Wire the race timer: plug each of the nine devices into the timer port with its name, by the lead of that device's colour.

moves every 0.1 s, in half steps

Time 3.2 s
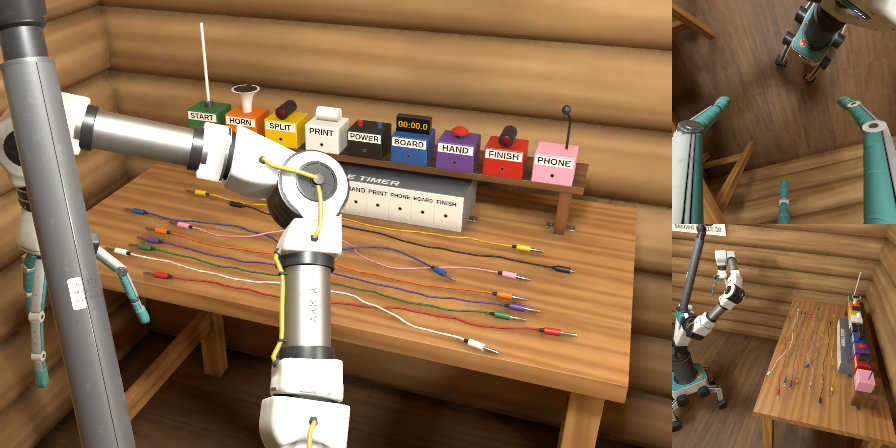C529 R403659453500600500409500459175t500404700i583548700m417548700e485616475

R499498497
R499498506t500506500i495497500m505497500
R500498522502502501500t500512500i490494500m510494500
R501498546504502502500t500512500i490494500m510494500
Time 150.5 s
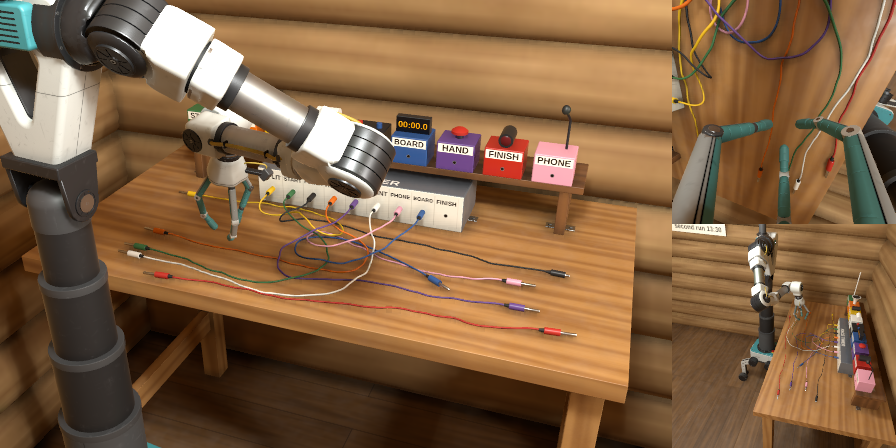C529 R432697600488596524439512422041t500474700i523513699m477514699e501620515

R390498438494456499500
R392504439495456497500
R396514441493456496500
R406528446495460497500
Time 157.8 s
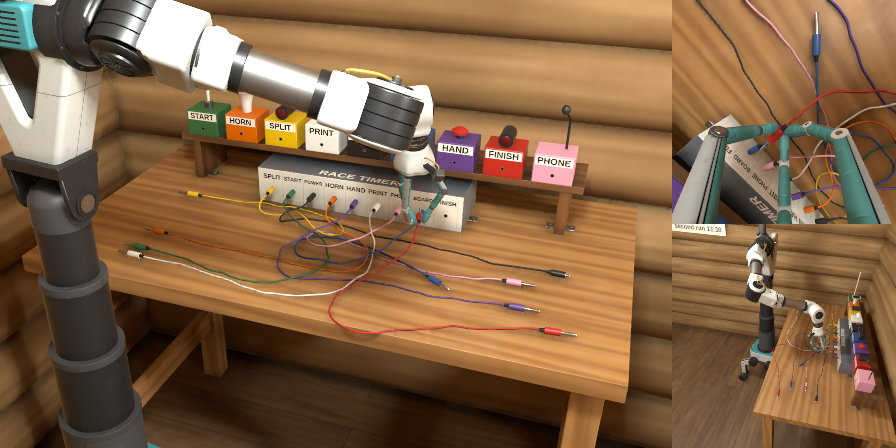C529 R540698609508597522400508500008t500483698i507503695m494504698e511599507

R578540545501530498500
R555548547501524498500t501520493i493488495m505487496e487540577
R531544544501516498500t501521492i491486493m508485494
R516534533501510498500i490485493m508484494
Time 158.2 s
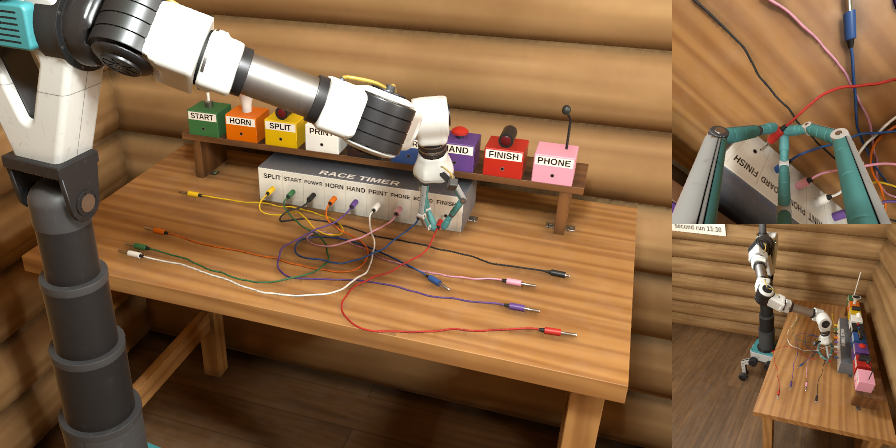C529 R550706617511597521401508513007t500483698i506503695m495503698e509606520

R506520519t501513496i497491497m501490498
Rt501513496
Rt501516495
Rt501518494
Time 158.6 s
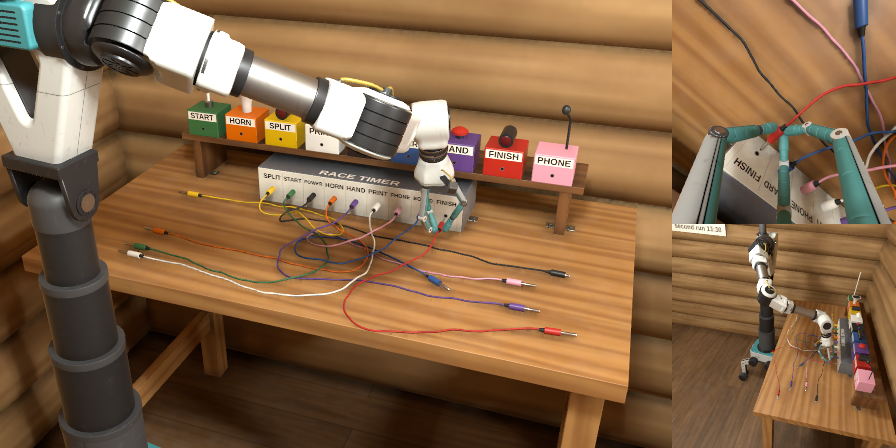C529 R551708619511597521401508515008t500483699i506503695m494503698e508608523

hold
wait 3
R496494498
hold
hold
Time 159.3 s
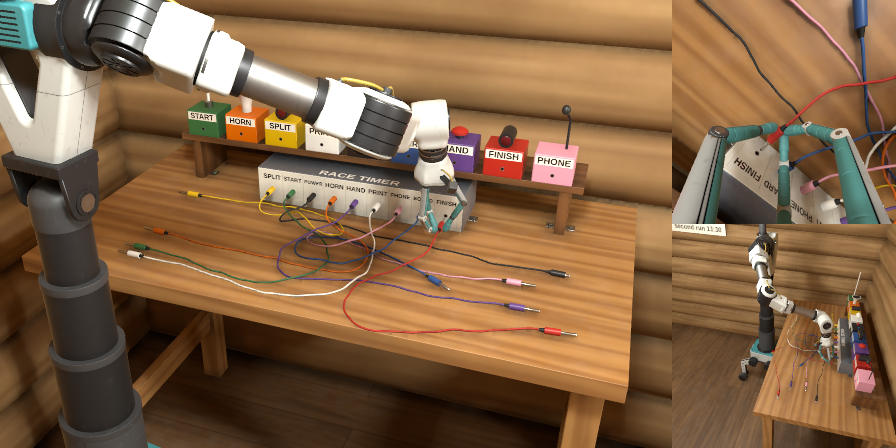C529 R551708619512597521401509515008t500483698i506503695m494503698e508608523

hold
R497496501
R497496505500502500500
R497496510
R498496512501504498500
R501496512
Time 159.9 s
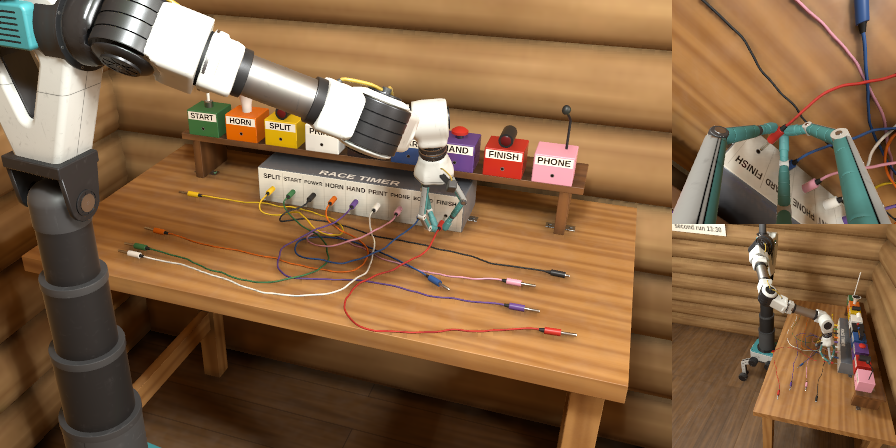C529 R551708620512597521402509516008t500483698i506503695m494503698e507608524

R501496512
R501496512
R501498512
R500496509
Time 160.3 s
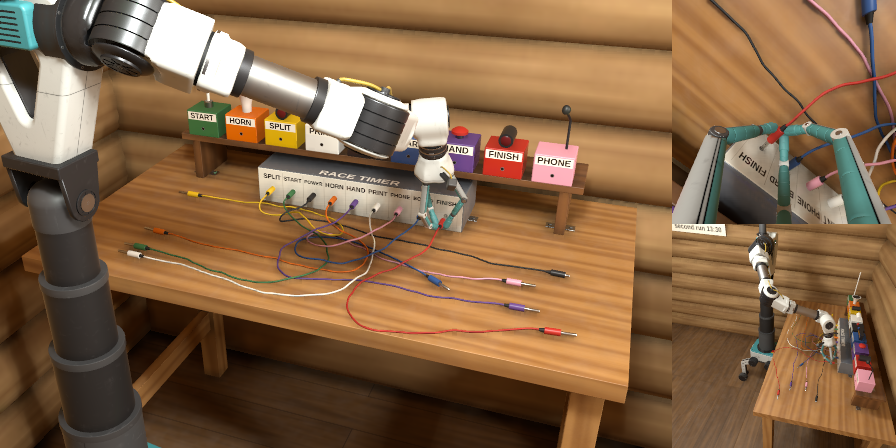C529 R552708623512597521402509517008t500483698i506503695m494503698e507609527

R498496504
hold
hold
R500496504t501521492i493488495m505487495
R501496512t501530487i483482489m517481489
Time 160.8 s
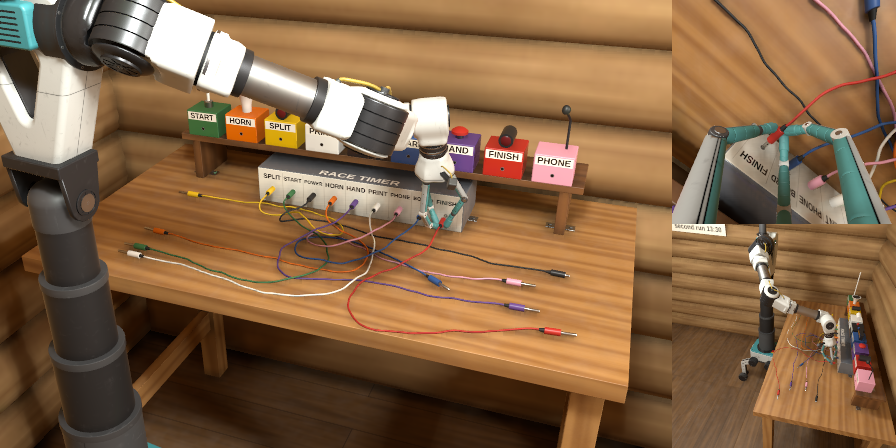C529 R552708623513597521402509517008t500483698i506503695m494503698e507609527

R501496516t501532486i480480487m519479487
R499496520t501532486m518479488
R497494523t501536484i475477484m522476485
R496494525503500499500t501540481i472475480m526473482
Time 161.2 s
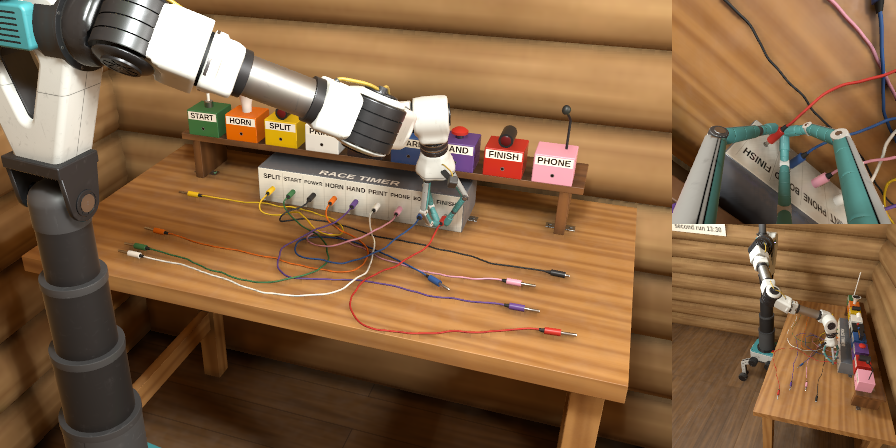C529 R553708626512597520402509517006t500484698i505503695m496504697e506610531

R494494524505498498500t501543478i467472476m530471478
R495492527508498497500t501539481
R498492530511498497500t501539481m528471479
R499492536511498497500i467472476
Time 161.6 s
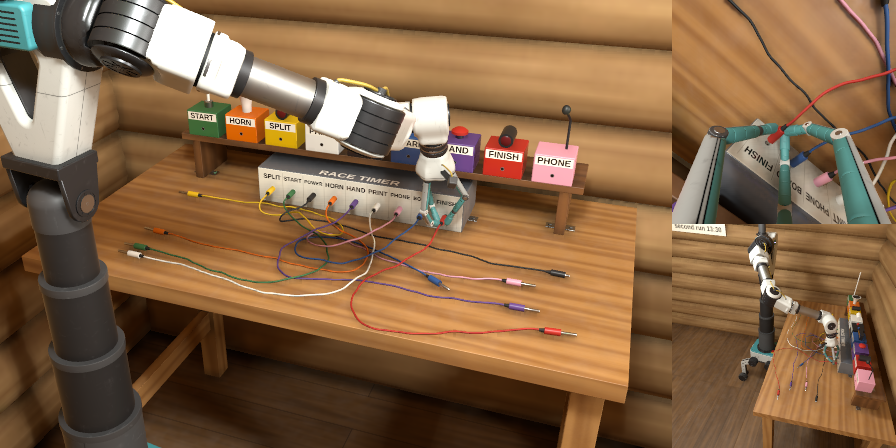C529 R553708627514596523402510518005t500484698i506502695m497503697e506610531

R499492536t500539482i463480477m540476471
R497492532
R494490529505498498500
hold
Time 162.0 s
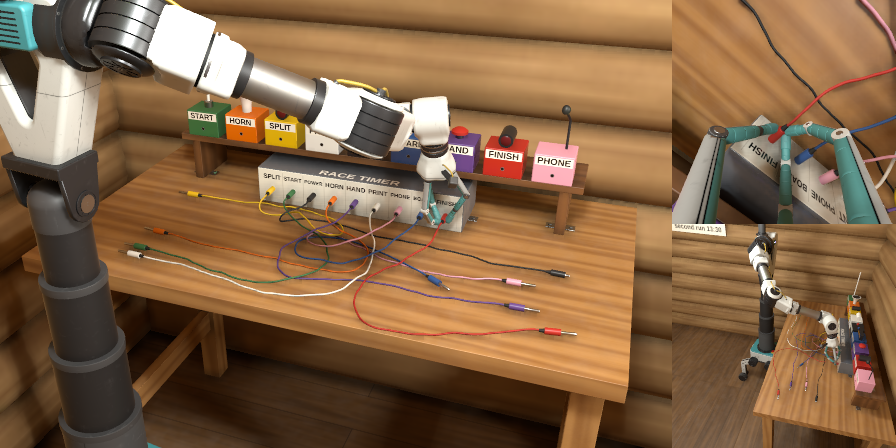C529 R554708629514596524402510519006t500484697i506504695m499504696e505611532

hold
hold
R493492517507494499500
R495494506510490498500
R494496495516486495500
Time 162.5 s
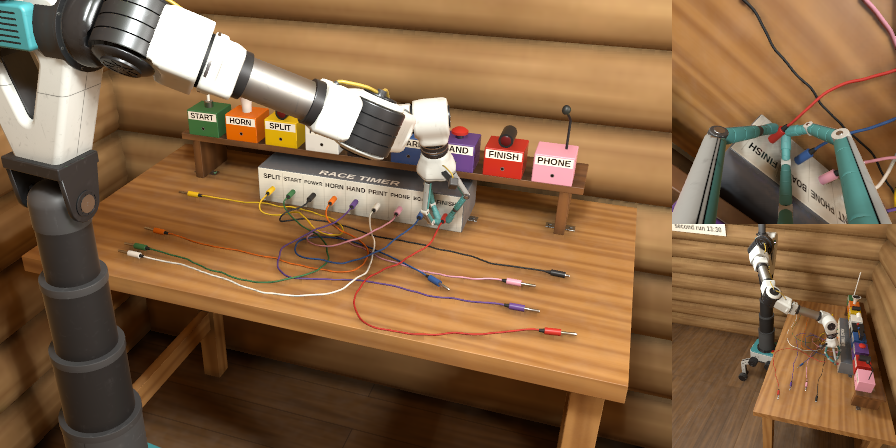C529 R554708629515595526402510517006t500485697i506504694m498505696e506611530

R493498487522484493500t500529488i471483484m530480481
R493496487519488494500t500510497i490494496m511493495
R493496492t500499500i501500501m501500500
Rt500499500i503500501m500501500
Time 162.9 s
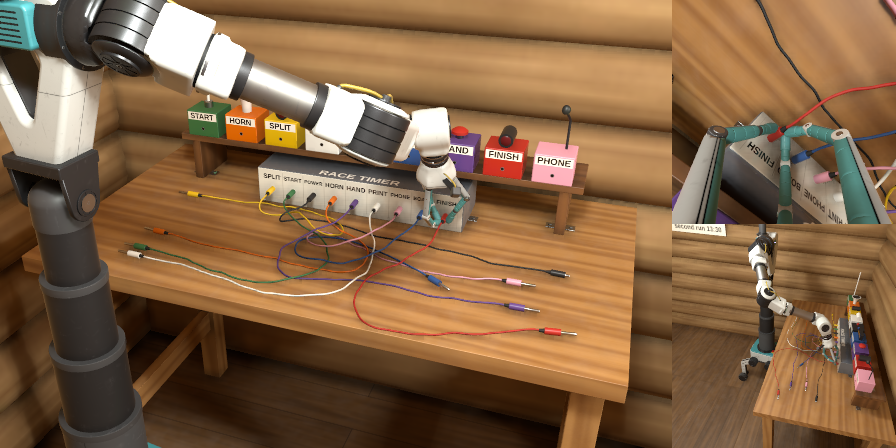C529 R554708628515592537401512512008t500482698i505504695m496505697e507610522

Rt500499499i503501500m500501499
Rt500500499i503501500m500501499
Rt500498499i503501500m498501499
Rt500498500m498501500
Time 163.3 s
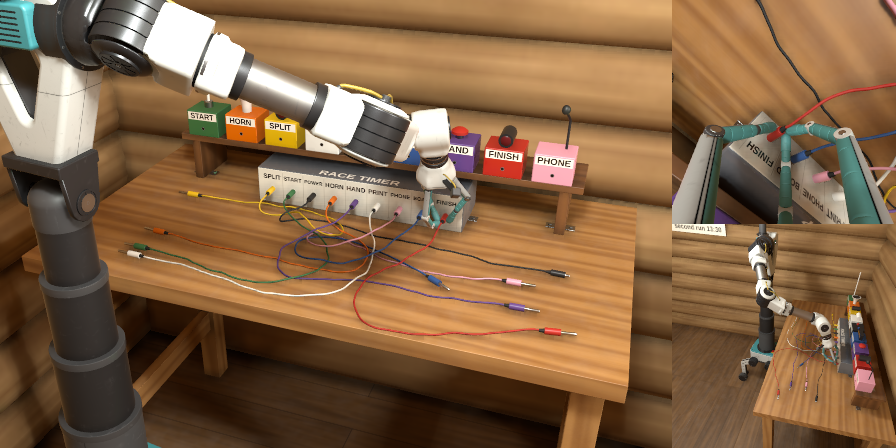C529 R554708628515592537401512511013t500480697i509506695m495506696e507610521

hold
Rt500499501i505503502m491504501
Rt500499502i507504503m488504502
Rt500500502i507504503m489504502
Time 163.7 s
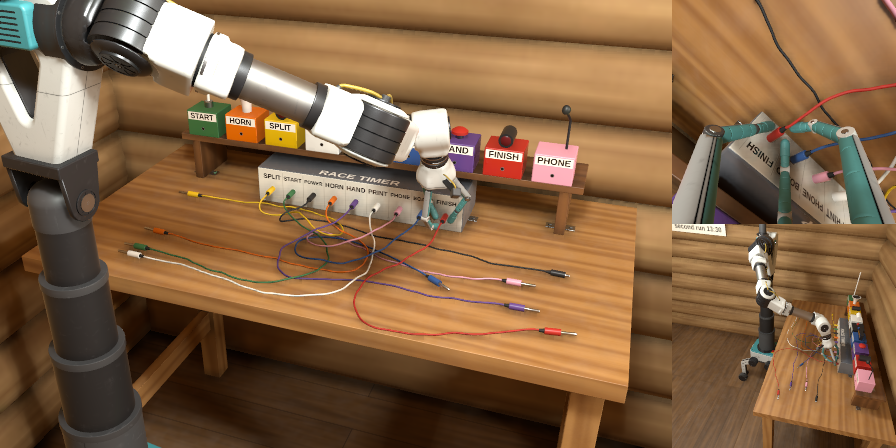C529 R554708628515592537401512511026t500478699i515509698m485510698e507610521

Rt500500501i505503502m494502502
hold
R495494497t500497500i504502501m496501501
R492484489t500496500i504502500m496502500
R484472478500498500500i503502500
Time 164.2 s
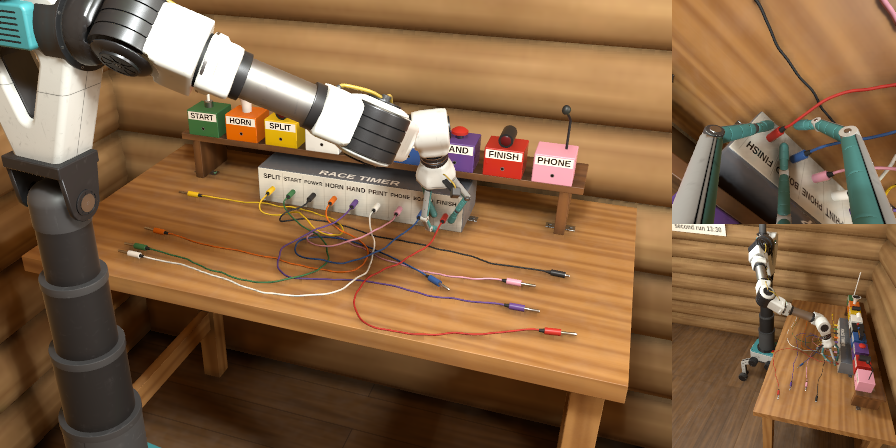C529 R553707627515592537401512511037t500475699i521512699m479512700e507610520

R469460468498494499500
R449454464498488499500
R418460471498482499500
R394472478496476498500
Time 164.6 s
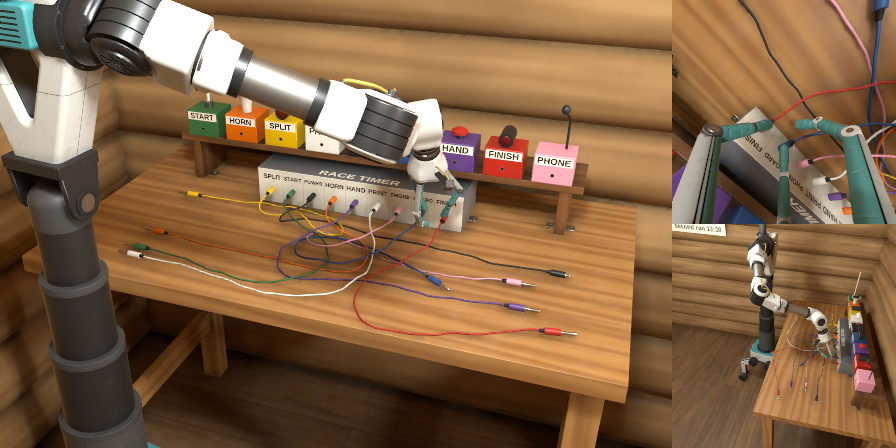C529 R546701622514592537401513506040t500474699i522513699m477513699e509605511

R376486491496472498500
R371496500496470500500
R368502505496470500500
R369502508494470499500
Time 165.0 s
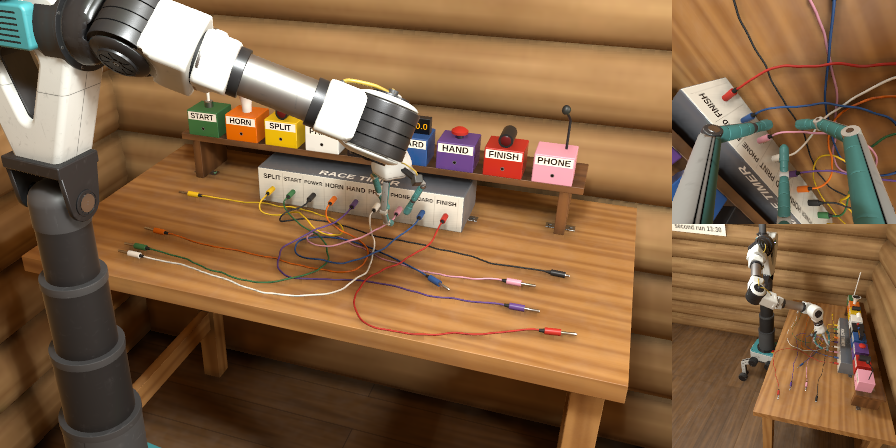C529 R524700621508593537402514488040t500474699i522513699m477513699e509604508

R368502514494470499500
R369502521496470500500e495518527
R372500532496470500500
R375498540496470498500
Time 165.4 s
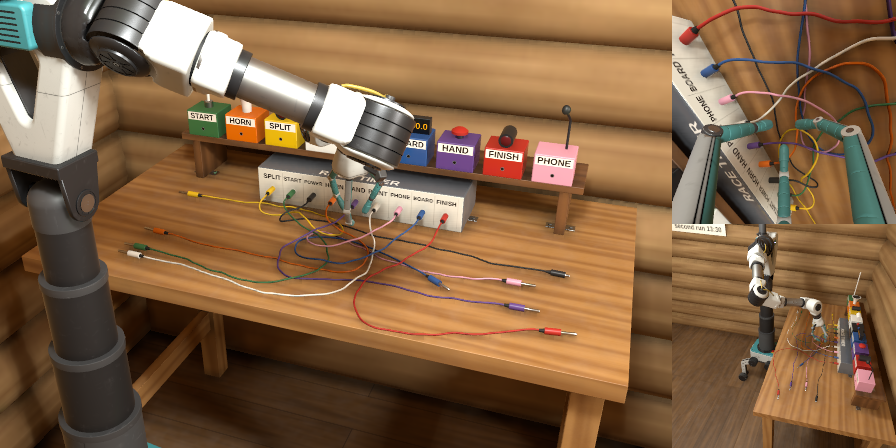C529 R501700625503594535406514470040t500474699i522513699m477513699e508608512

R379494549496470498500
R381494555496470498500
R384492561496470498500
R383492563494468499500
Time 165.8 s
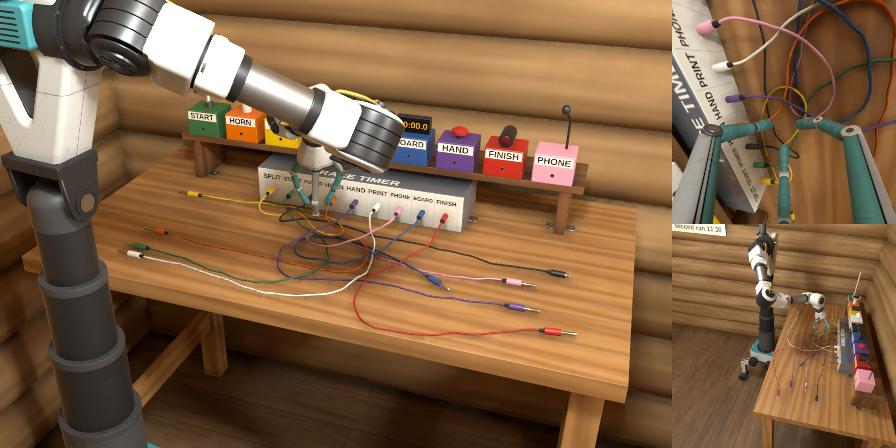C529 R480700634498595533413514453040t500474699i522513699m477513699e505614524

R383492563494468499500
R383492563496470498500
R383492563496470498500
R386492562496470498500
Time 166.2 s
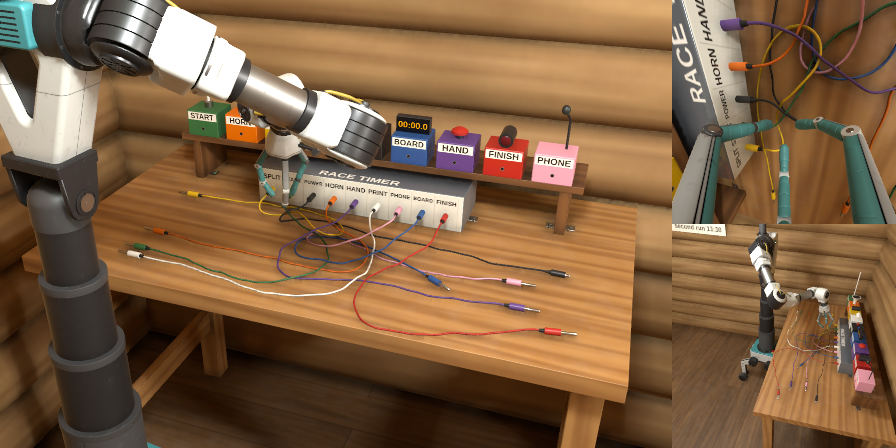C529 R459699645493596529424513437040t500474699i522513699m477513699e499619541

R386490562496470498500
R385492564496470498500
R383492563496470498500
R383492563495470497500
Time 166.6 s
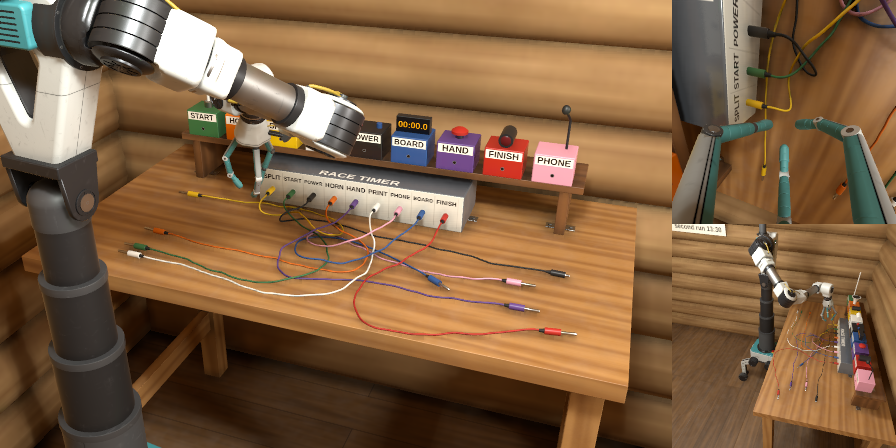C529 R439698657489596524437512423040t500474699i522513699m477513699e489622558

R383492563495470497500
R385494564496470498500
R389504568496470498500
R398516573496472498500
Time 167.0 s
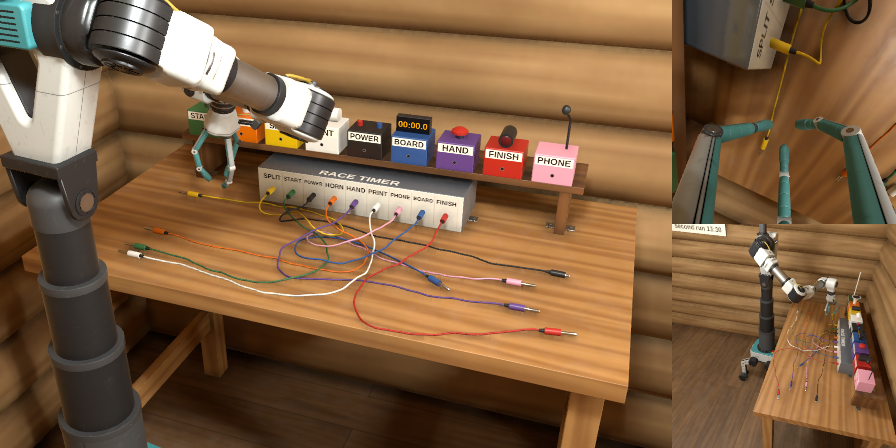C529 R419698668486597519453510413040t500474699i522513699m477513699e476621576

R416530573496474498500
R437540568498478499500
R460542558498482499500
R477538544500488500500
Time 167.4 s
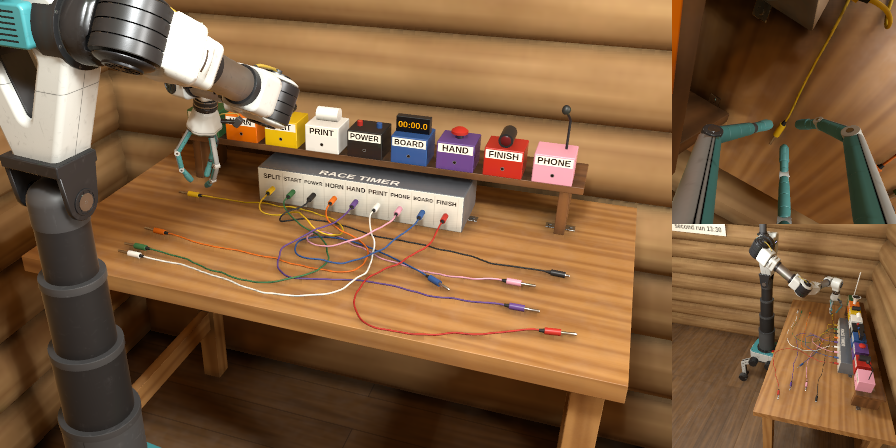C529 R407705680484598514466508406040t500474699i522513699m477513699e459620589

R491524527
hold
hold
hold
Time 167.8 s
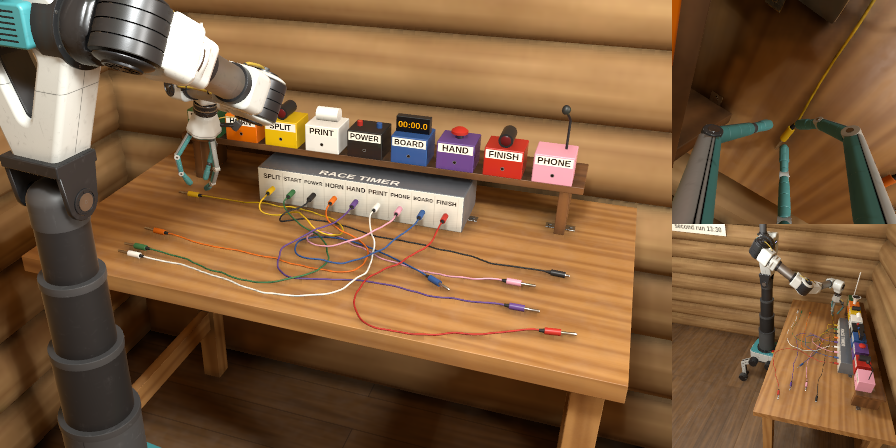C529 R406708684483598514468508405040t500474699i522513699m477513699e455620591

hold
hold
R496500498
hold
hold
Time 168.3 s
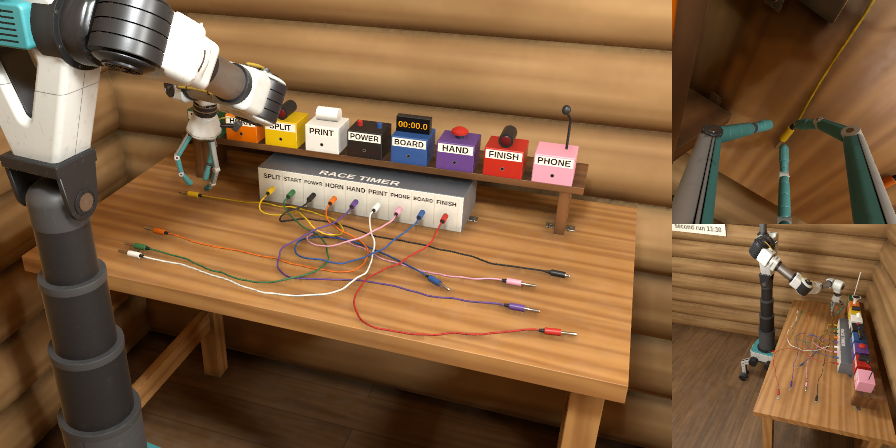C529 R406708684483598514468508406040t500474699i522513699m477513699e455620591

R497498501
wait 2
R498498499
R496504495500498500500t500504500i496498500m504497500
R490512493500494500500
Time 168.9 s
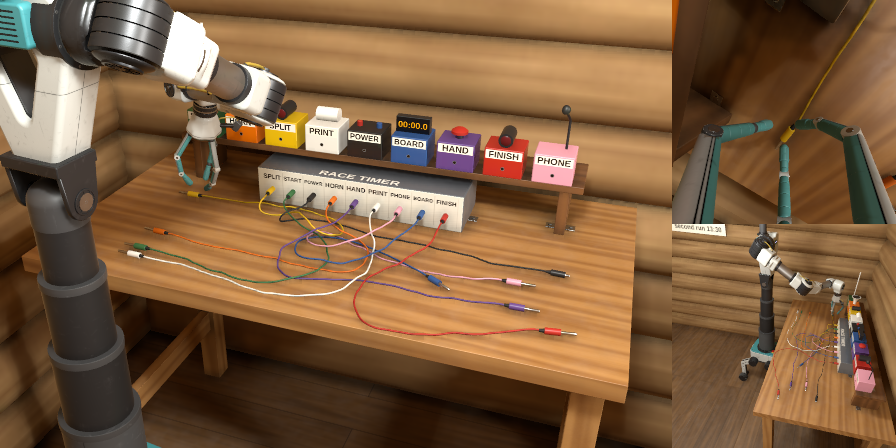C529 R405708684483598514468508405038t500475699i522513699m478513699e455620591

R485522490500488500500t500504500i496498500m504498500
R483528489501486498500i497498499m503498499
R486530488499486497500t500513497i485491495m516491495
R487530491500490500500t500502500i498499500m502499500
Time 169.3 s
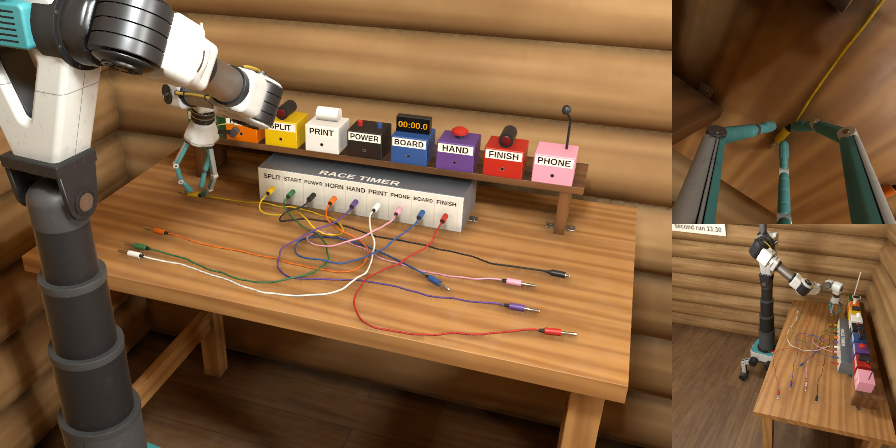C529 R403713682483598513476508403020t500482699i514508697m486508698e453622591

R491526495500494500500t500512496i486492495m514492495
R495522497t500495502i507504503m493504503
R497514496t500495502m493504503
R497512496t500494502i511504504m490504503
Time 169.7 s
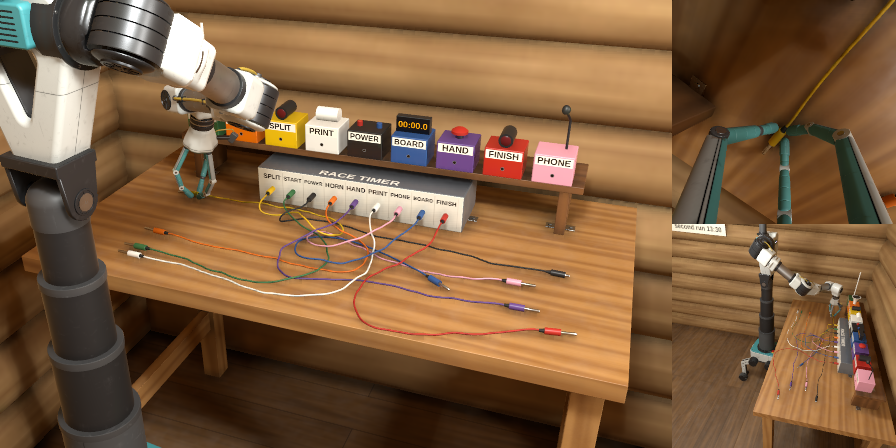C529 R402716682482598513478509403016t500483699i508506696m486509699e451623591

Rt500509498i494495499m513492496
Rt500522492i479487491m530483487
Rt500531487i468480483m539477479
R498510495t500531487m527481484
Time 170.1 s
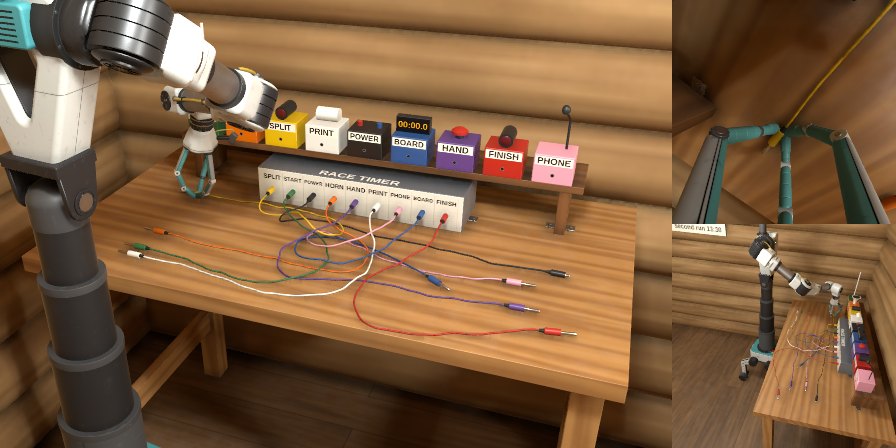C529 R402716682483598513478509403006t500485698i504504695m496506696e451623591

Ri470481483m526480485
Ri471480483m526479485
hold
hold
R498494495t500527490i476482486m522480488
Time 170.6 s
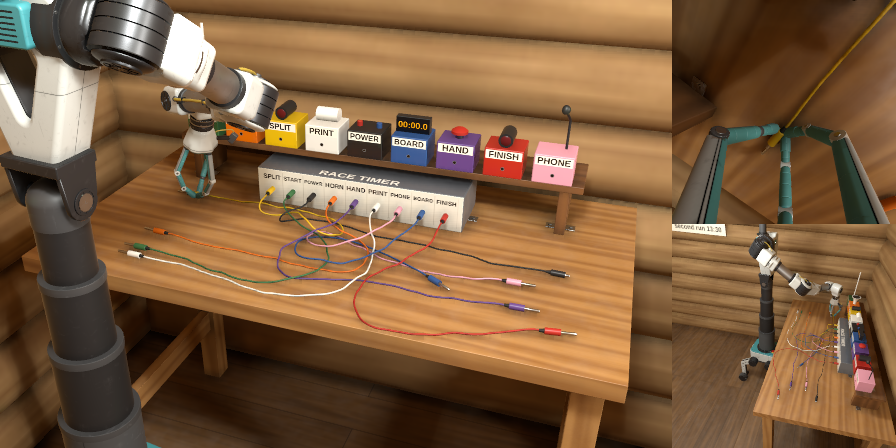C529 R402716682483598513478509403005t500485698i503504695m495505696e451623591

R498476495497504501500t500524491i479483488m518482490
R497452496498514499500t500523491i481483489m517482490
R497430496500526500500t500516495i490488495m509487495
R498420495500536500500t500514496i493489496m506488496
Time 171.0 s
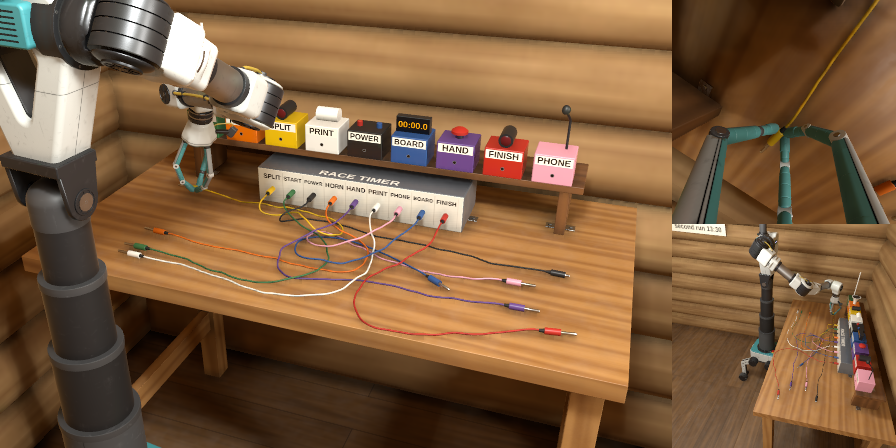C529 R402710682483598513471508405006t500485698i503504696m494505697e454622591

R501418494500542500500
R506420492500544500500t500516495i493489496m505489497e532484494
R511422488500546500500i494490496m505490497e533484493
R518426482500546500500
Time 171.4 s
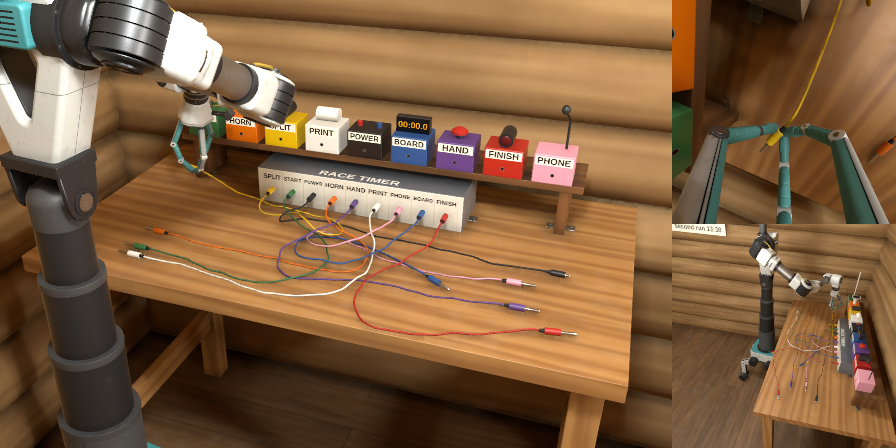C529 R404696681488598518447509415007t500484699i503503696m493504697e460619589

R526430477500546500500m504490497
R535438471500544500500i494489496
R543446466500544500500
R551456463500544500500
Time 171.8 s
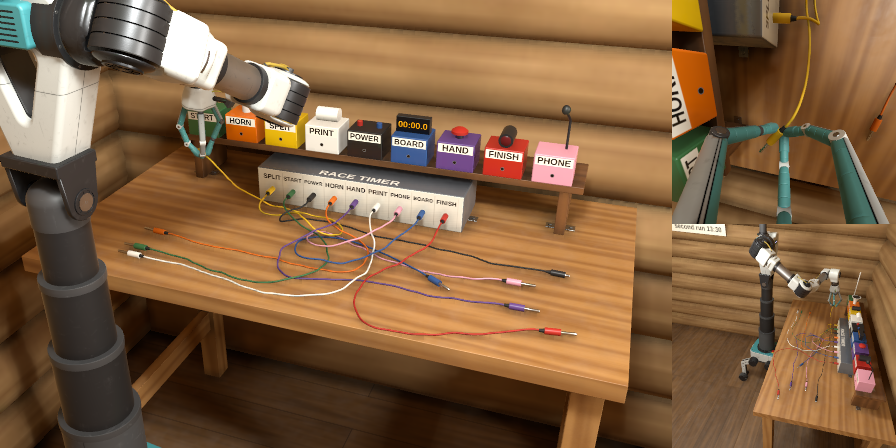C529 R410685676493597521426509433007t500484699i503503696m493504697e467619585

R555464464500546500500t501517494i495489496m503490497
R558472463500546500500
R562476465500546500500
R564480468500544500500t501518494m502490498
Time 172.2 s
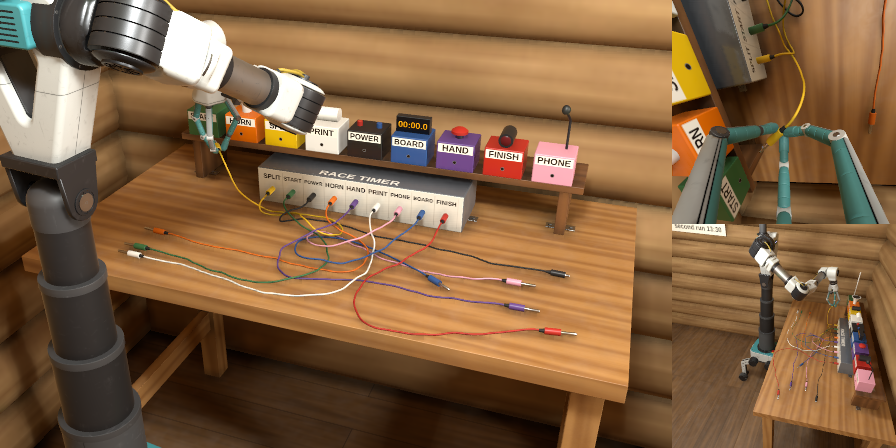C529 R421679670498597523410509456007t500484699i503503696m493504697e474620579

R567484472500544500500
R568492475500544500500
R569496475500546500500
R572498484500546500500
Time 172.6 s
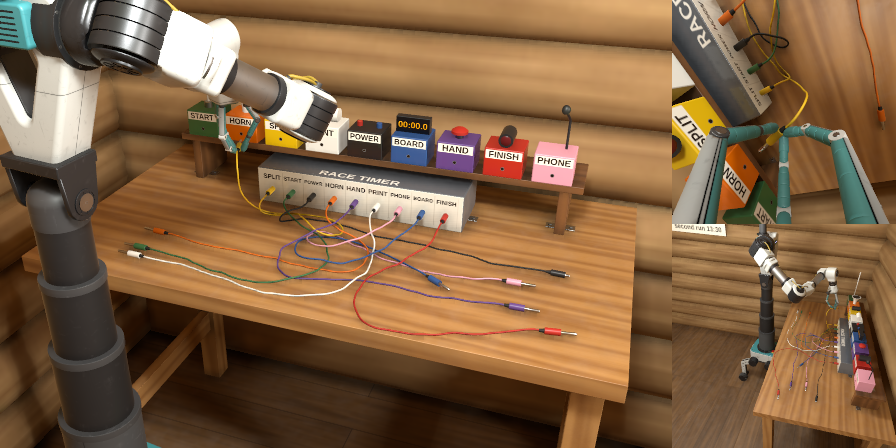C529 R434678665504597523402508483007t500484699i503503696m492504698e479621572

R571502494500546500500
R565506514501544498500
R557508530501540498500
R542508540501528498500
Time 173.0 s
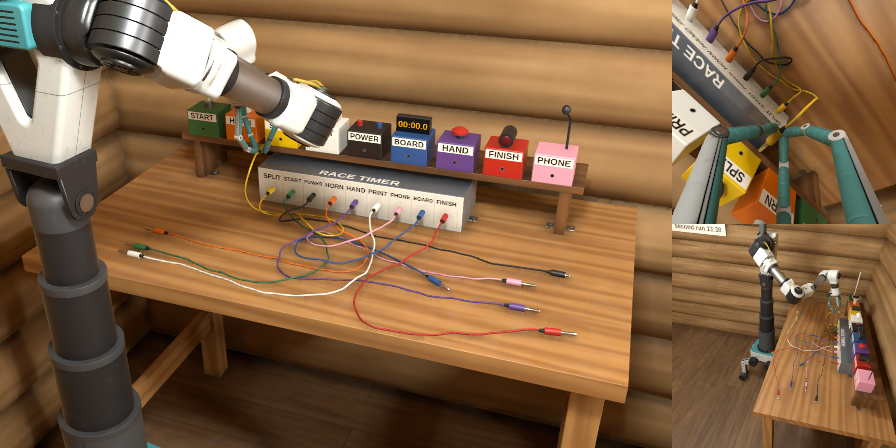C529 R447679666510597521401508510007t500484699i503503696m492504698e480622571

R526506541500516500500
R511504526
hold
R497500501501500498500
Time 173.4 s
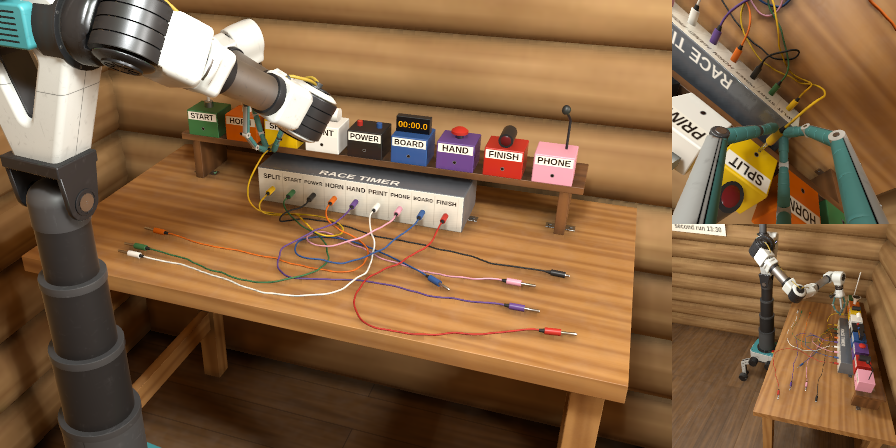C529 R451680672511597520402508517007t500484699i503503696m492504698e478621574

hold
hold
hold
R498496504500498500500
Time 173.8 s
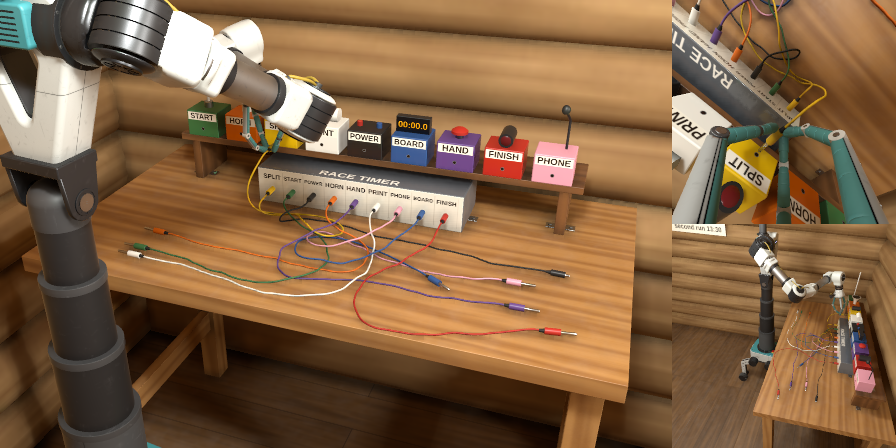C529 R451680672512597520402509517007t500484699i503503696m492504698e478621574

R500496509500496500500
R501496512
R502496513
R502496513
